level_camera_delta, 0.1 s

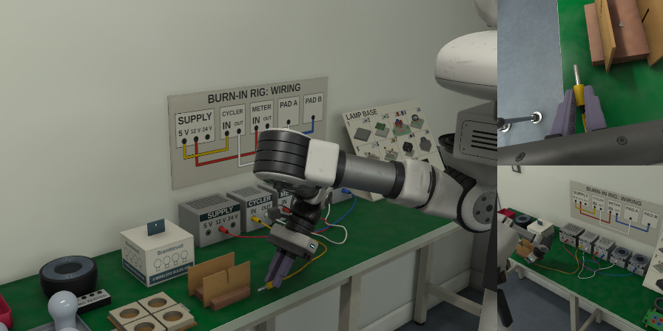R 54 605 1076, -45 79 -42, -68 -1 73, 12. Base. Camera 637, 0 29 96, 100 0 0

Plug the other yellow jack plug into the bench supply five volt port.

R512477519500515500488 B500500500
